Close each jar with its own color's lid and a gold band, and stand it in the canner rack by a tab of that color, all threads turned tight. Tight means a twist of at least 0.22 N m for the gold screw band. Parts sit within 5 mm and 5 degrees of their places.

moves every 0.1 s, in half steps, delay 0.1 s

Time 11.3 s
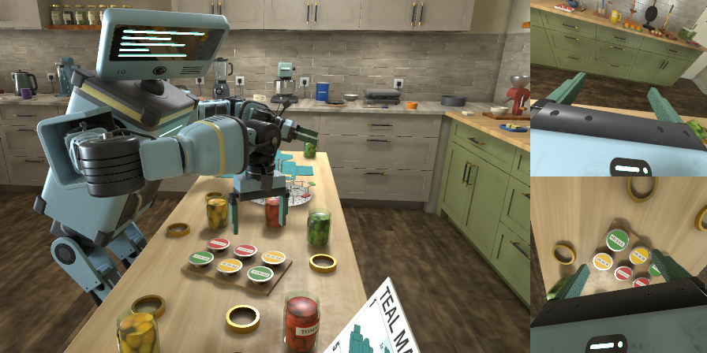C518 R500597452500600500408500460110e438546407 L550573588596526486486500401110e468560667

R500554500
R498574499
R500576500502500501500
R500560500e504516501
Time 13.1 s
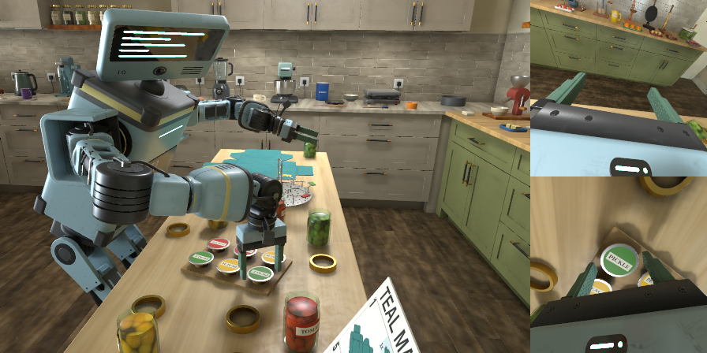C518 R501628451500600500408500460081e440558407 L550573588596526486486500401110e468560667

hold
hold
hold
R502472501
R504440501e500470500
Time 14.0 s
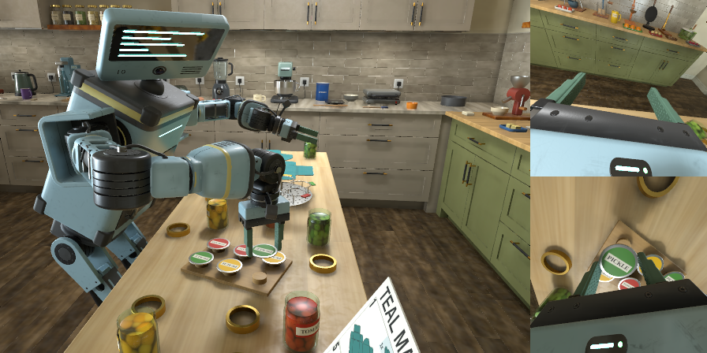C518 R503610454501600500408501460065e442550408 L550573588596526486486500401110e468560667

R568434566e569470562
R578456575e575476577
R584476581e574484587
R586490584e572492596
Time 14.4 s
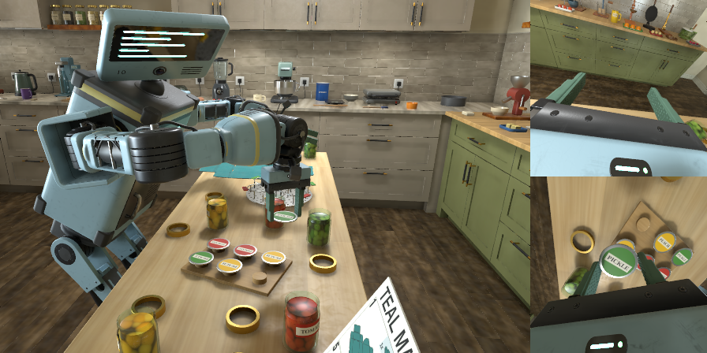C518 R517595468500600500408500460065e456544422 L550573588596526486486500401110e468560667

R588500584
R586502582
R578504575
R568504566
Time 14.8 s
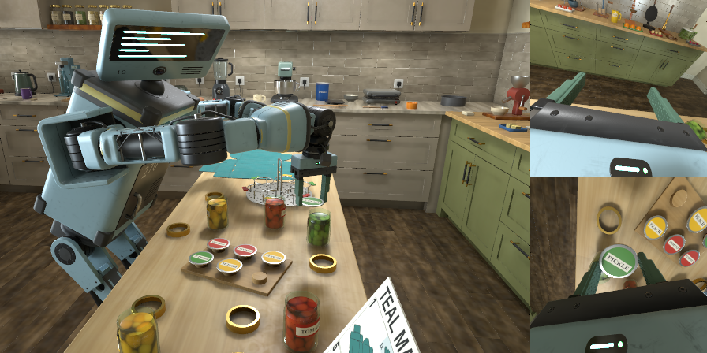C518 R536593486499600500408499460065e471543446 L550573588596526486486500401110e468560667

R549506546
R530508526
R514506508
hold
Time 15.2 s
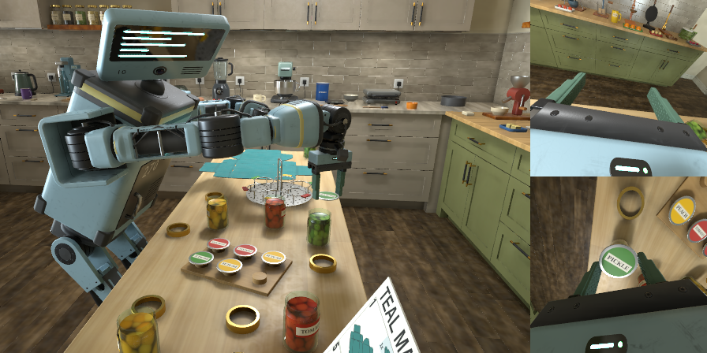C518 R546594497499600500408499460065e477546465 L550573588596526486486500401110e468560667

hold
R500502500
hold
hold
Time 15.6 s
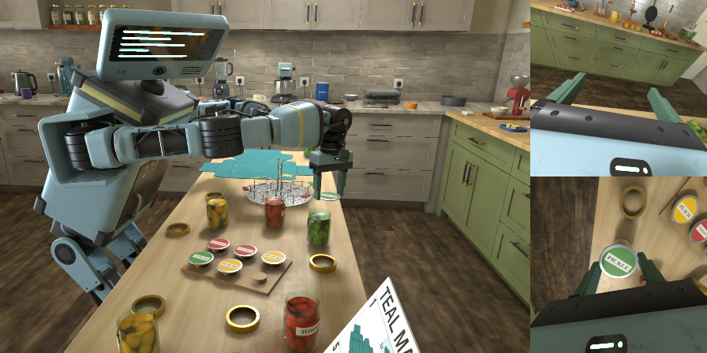C518 R547595497500600500408500460065e477546466 L550573588596526486486500401110e468560667

hold
R490512518
R483528535
R482546540
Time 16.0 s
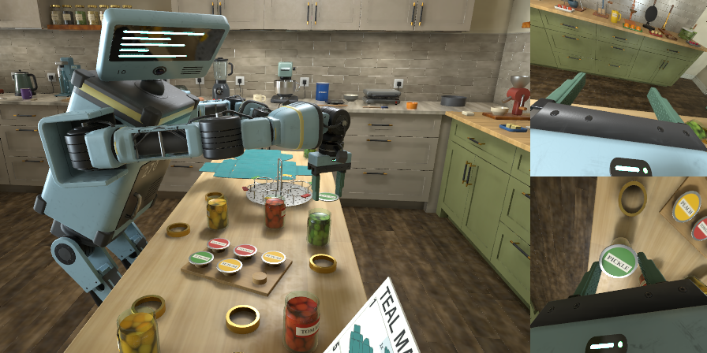C518 R546597500500600500408500460065e477546466 L550573588596526486486500401110e468560667

R485556535e500520500
R489552522
R496538507
R499524502
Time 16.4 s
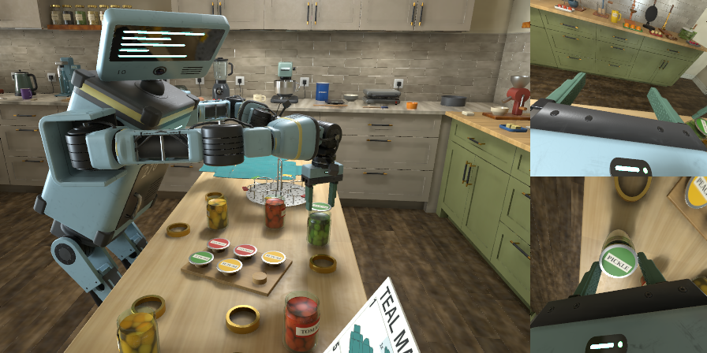C518 R543608506500600500408500460065e478551466 L550573588596526486486500401110e468560667

R500516500501500498515
R500508500
hold
hold
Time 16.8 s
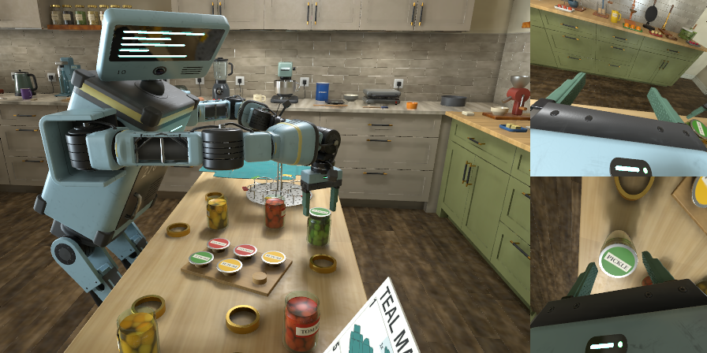C518 R543611506501600500408501460080e478553465 L550573588596526486486500401110e468560667

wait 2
R497476495
R489456488
R468462468500498500500
R446484444499496502500e475482409
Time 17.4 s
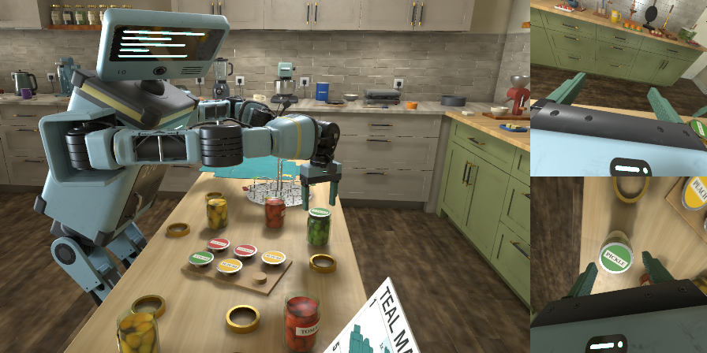C518 R542606505501600500408501460080e477550463 L550573588596526486486500401110e468560667

R430494425501494502500e463484391
R420500418501492502500e447488382
R415500414500492500500
R416502417499494502500
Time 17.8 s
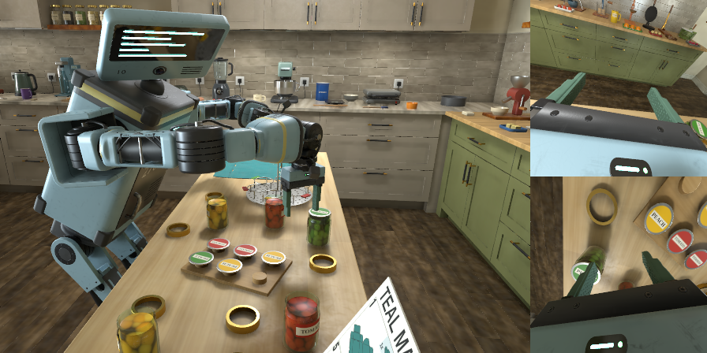C518 R526603488501600500411501455080e469547440 L550573588596526486486500401110e468560667

R425504428501494502500
R438512440499494502500
R460536459499496502500
R478558477499496502500e482522478
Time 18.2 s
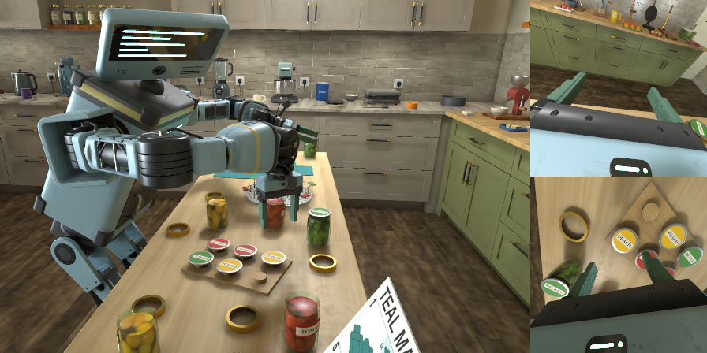C518 R511605473501600500413501451080e456548421 L550573588596526486486500401110e468560667

R488556490e491516489
R497538497500498500500
R500518500
hold
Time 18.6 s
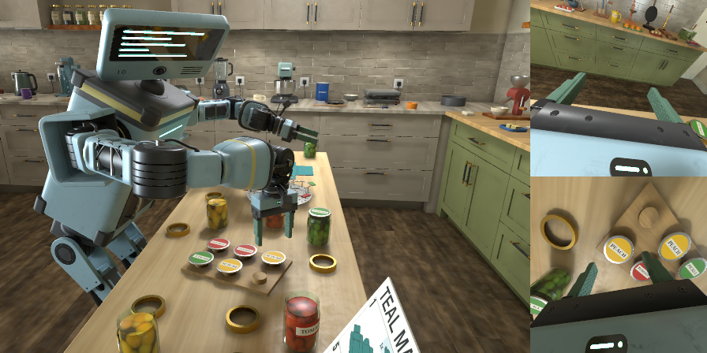C518 R509616471500600500414500449080e454552418 L550573588596526486486500401110e468560667

hold
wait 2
R502516501
R502534499
R501548498
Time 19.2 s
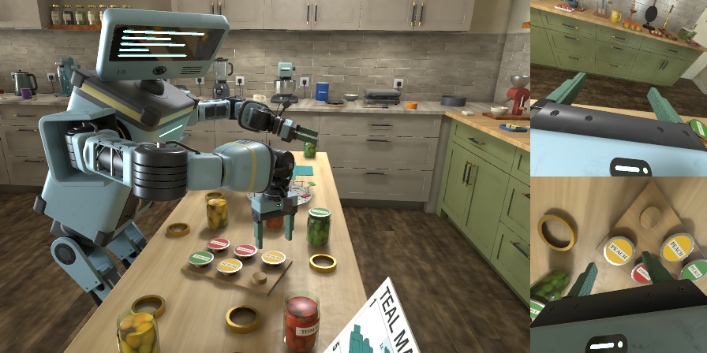C518 R510618471500600500414500449080e454553419 L550573588596526486486500401110e468560667

R500548500
R500538500
R500522500500500500481
R499510502
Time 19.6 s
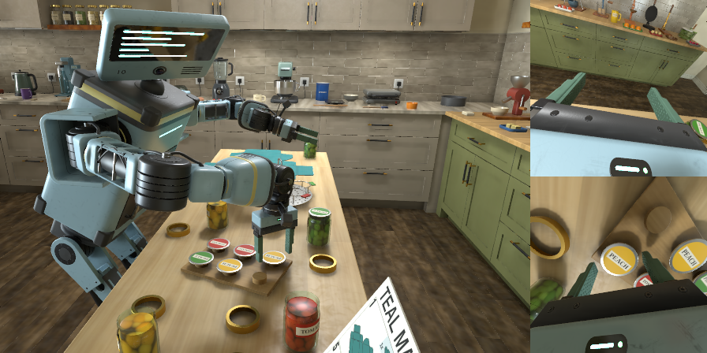C518 R510627471500600500414500449077e455557419 L550573588596526486486500401110e468560667

hold
hold
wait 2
R500472500500494500500
R499438504500488500500
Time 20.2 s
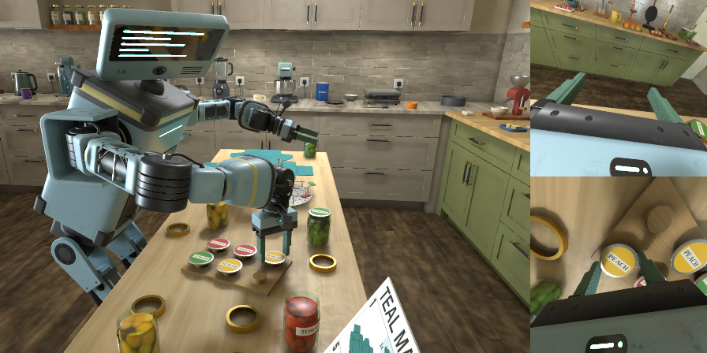C518 R510628471500600500414500449065e455558419 L550573588596526486486500401110e468560667

R492408514500480500500e495454496
R484394527500472500500e498446501
R471396548500466500500e505446512
R459412567499466502500
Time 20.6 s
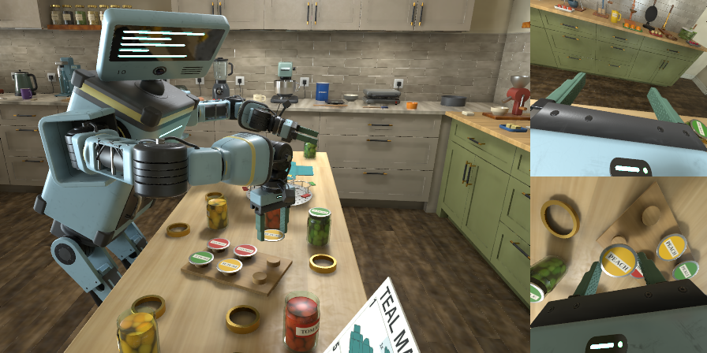C518 R508610474501600500422501437065e454549419 L550573588596526486486500401110e468560667

R450436583499466502500
R443458596502466501500
R438478603502466501500
R436492602500466500500e539482558
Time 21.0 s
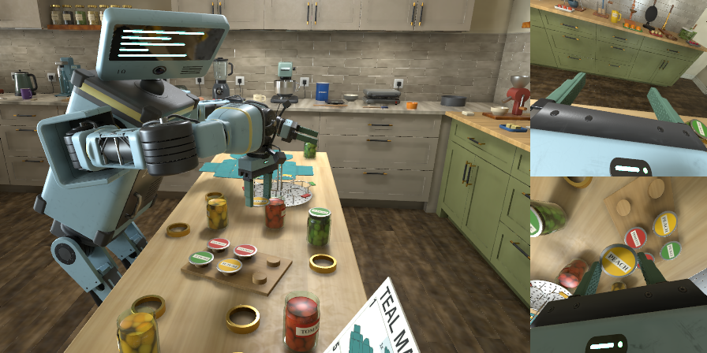C518 R499595489500600500439500421065e459542425 L550573588596526486486500401110e468560667

R436498604500466500500e543484567
R438500605501466502500e543490573
R443500596501468502500e536488575
R448502583502474501500
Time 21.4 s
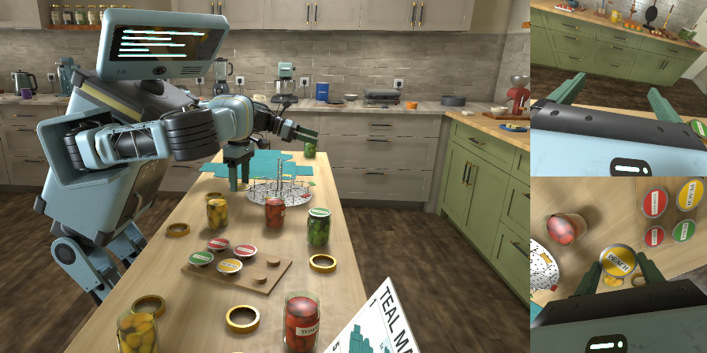C518 R483594515500600500465500406065e468538440 L550573588596526486486500401110e468560667

R464504558500482500500
R480506534500490500500
R492504514
hold
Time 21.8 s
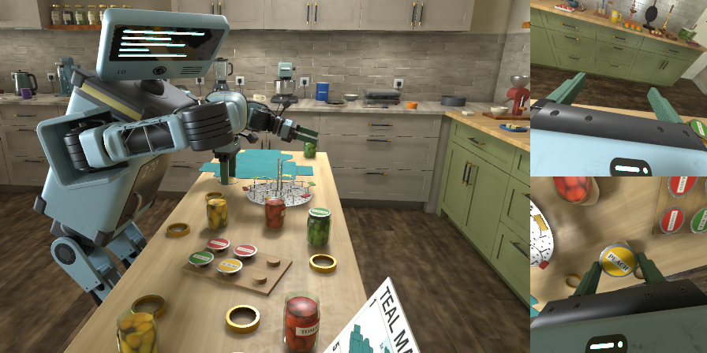C518 R475594528500600499479499402065e472537452 L550573588596526486486500401110e468560667

hold
hold
hold
R482514503
R464528508
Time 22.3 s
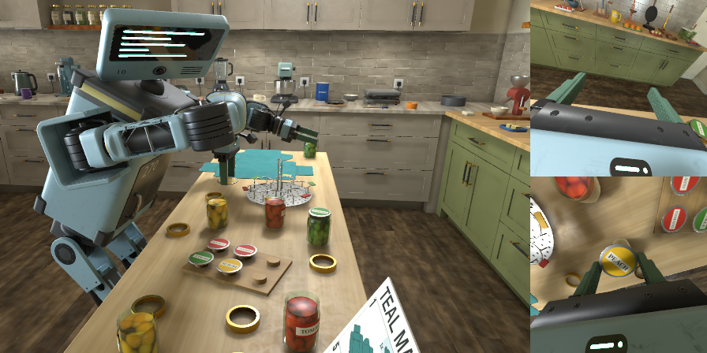C518 R474594529500600500479500402065e472537452 L550573588596526486486500401110e468560667

R460546509
R464556508
R478550504
R493534502502500501500
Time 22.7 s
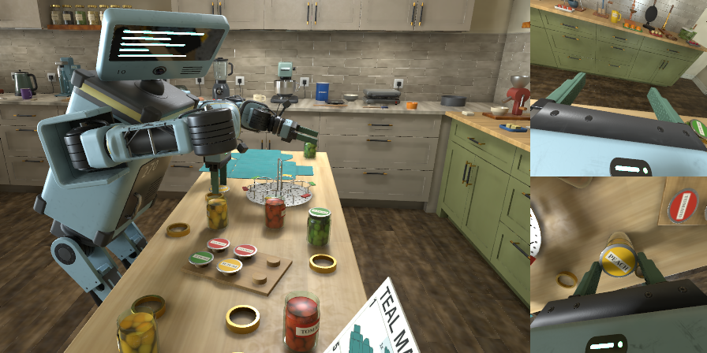C518 R467602530500600500479500402065e474542455 L550573588596526486486500401110e468560667

R500524500
R500516500500500500515
hold
R500502500
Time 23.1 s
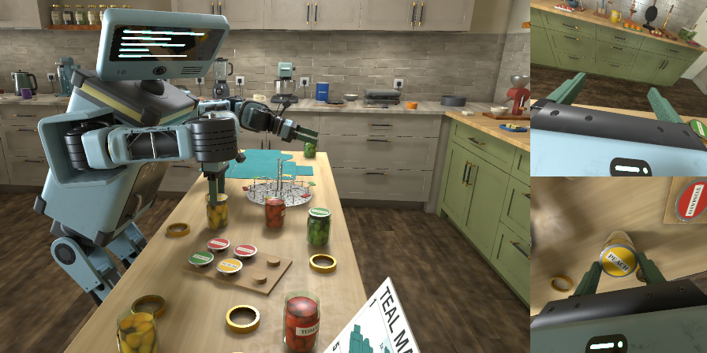C518 R466610531500600500479500402067e475545455 L550573588596526486486500401110e468560667

hold
hold
hold
R503478497500498500500
R506458487500494500500
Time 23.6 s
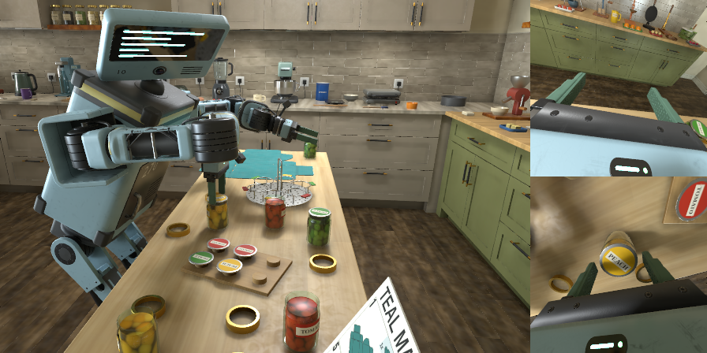C518 R466610531500600500479500402080e475545455 L550573588596526486486500401110e468560667

R517464463500488500500
R528482440500480500500
R541494416500474500500e464498418
R547498403500470500500
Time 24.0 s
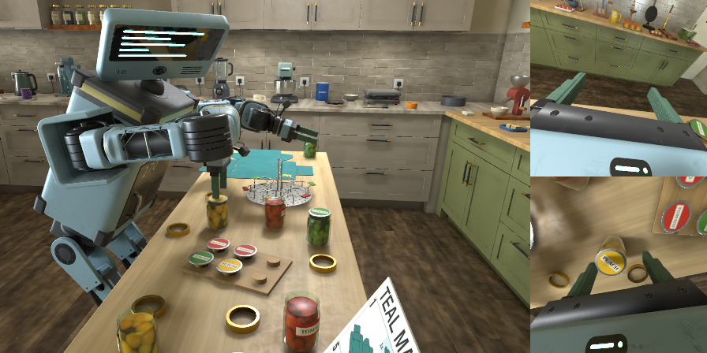C518 R469603523500600500488500401080e472543446 L550573588596526486486500401110e468560667

R548500400500468500500
R548500400500468500500
R548500400498468499500
R547502403498470499500
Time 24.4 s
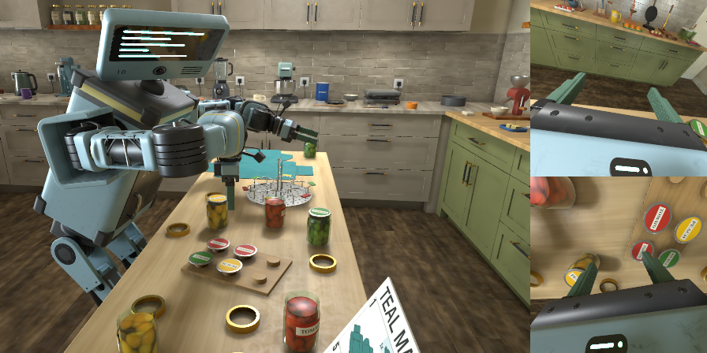C518 R480603501500600501512501401080e461545427 L550573588596526486486500401110e468560667

R541508418500474500500
R531516436501478498500
R518538460499480498500e484514485
R511556478498480499500
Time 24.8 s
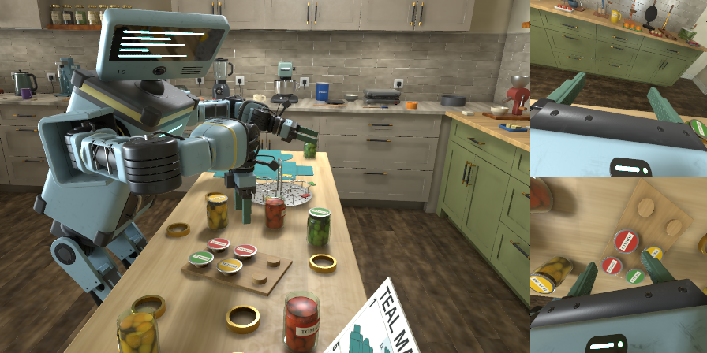C518 R489605483500600501531501405080e451549416 L550573588596526486486500401110e468560667

R505550491500486500500
R501534498
R500518500
hold
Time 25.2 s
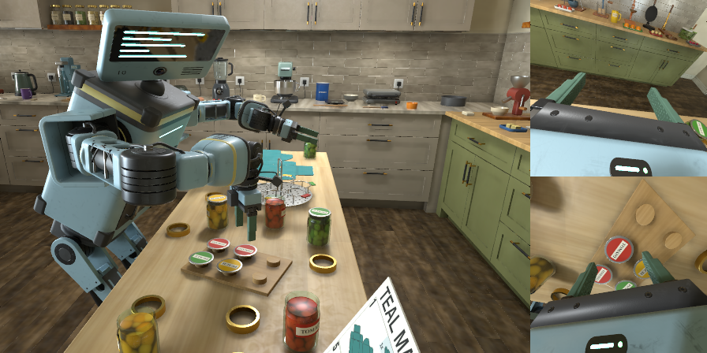C518 R490615480500600501541500409080e450553415 L550573588596526486486500401110e468560667

hold
hold
hold
R500516500
R500536500
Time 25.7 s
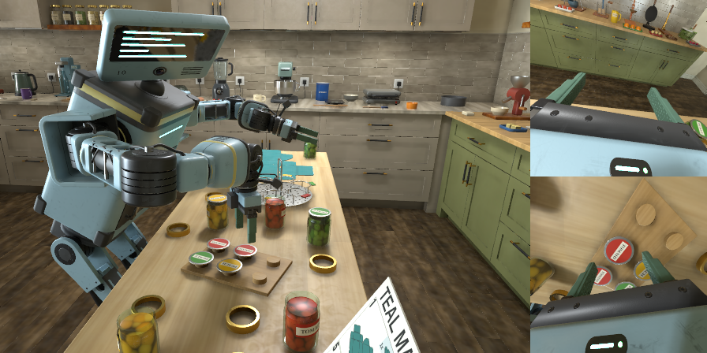C518 R490616480501600500541500409080e450553415 L550573588596526486486500401110e468560667

R500548500
R500550500
R500538500
R500524500499500498481
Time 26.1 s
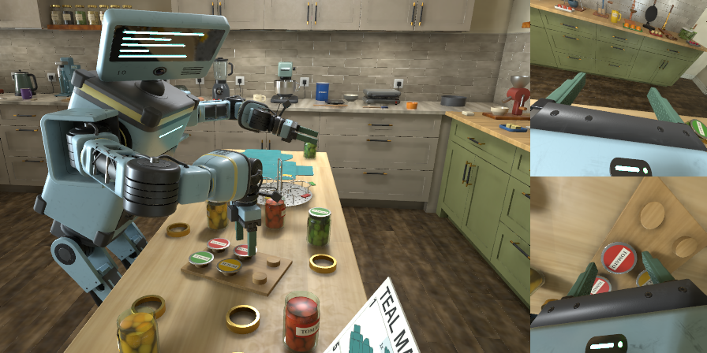C518 R490626480500600500541500409080e451558415 L550573588596526486486500401110e468560667

hold
hold
hold
R500500500
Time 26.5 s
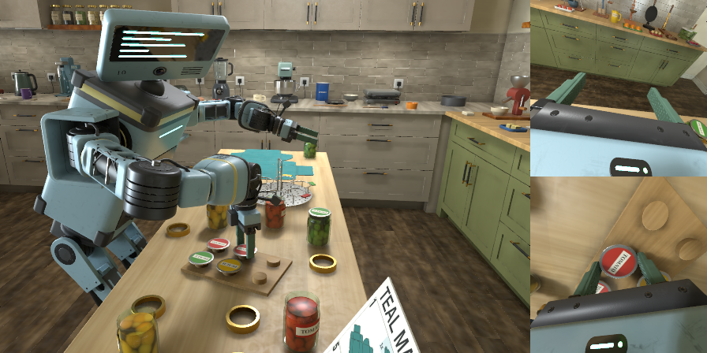C518 R490628480501600500541499409065e451560415 L550573588596526486486500401110e468560667

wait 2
R500472500500494500500e500480500
R503442497500488500500e497464497
R508416486500480500500e490456493
R514402473499474502500e484456489
